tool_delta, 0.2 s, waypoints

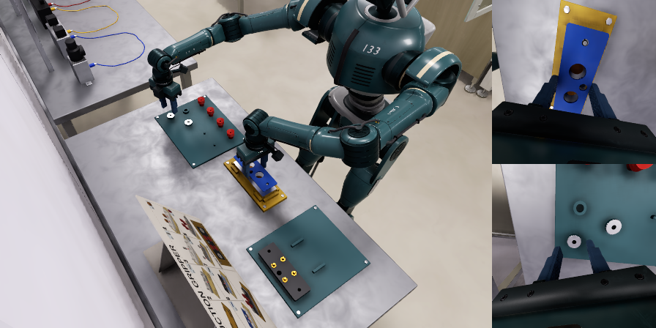R -284 972 1043, 0 100 0, 81 0 -59, 43. L 30 963 749, 0 100 0, -83 0 -56, 55. Base. Camera 1035, 0 78 62, 100 0 0

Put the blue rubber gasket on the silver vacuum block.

R500500500 L500500505500500500490 B500500500
